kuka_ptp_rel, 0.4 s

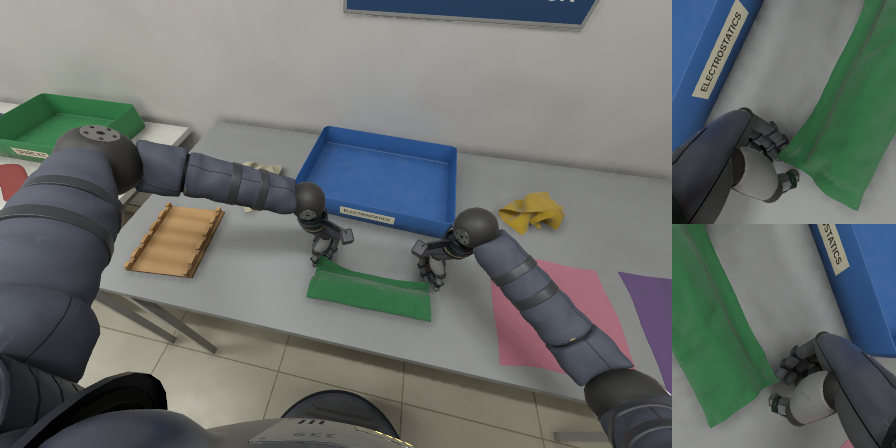R joints 30 31 -42 103 40 -94 16, 456 -166 30, -40 -21 -89, 79 41 -45, 18, tips 15 30 124, 21 63 125, 4 64 126, -13 64 122, -28 66 109. L joints 84 31 -116 98 72 -54 42, 469 116 29, -37 24 -90, -76 48 44, 18, tips 15 -30 124, 21 -63 125, 4 -63 125, -12 -64 121, -28 -66 110. Torso joints 786. Base. Head 10 52. Camera 124 13 641, 60 11 -79, 17 -98 0

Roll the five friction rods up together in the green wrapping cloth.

R: PTP_REL {A1 -2.93, A2 3.99, A3 3.57, A4 6.56, A5 -0.63, A6 3.81, A7 1.67}
R: GRIP(27.0)
R: SET_thumb({thumb_x 0.0, thumb_y -3.2, thumb_z 0.0})
R: SET_index({index_x -0.1, index_y 3.3, index_z -0.1})
R: SET_middle({middle_x 0.0, middle_y 2.4, middle_z 0.0})
R: SET_ring({ring_x 0.0, ring_y 3.4, ring_z 0.0})
R: SET_little({little_x 0.0, little_y 3.5, little_z 0.0})
L: PTP_REL {A1 1.39, A2 6.27, A3 0.75, A4 7.07, A5 -8.22, A6 2.66, A7 5.73}
L: GRIP(27.1)
L: SET_thumb({thumb_x -0.1, thumb_y 3.7, thumb_z 0.0})
L: SET_index({index_x 0.0, index_y -2.9, index_z 0.0})
L: SET_middle({middle_x 0.0, middle_y -2.8, middle_z 0.1})
L: SET_ring({ring_x 0.0, ring_y -2.9, ring_z 0.0})
L: SET_little({little_x 0.0, little_y -2.9, little_z 0.0})
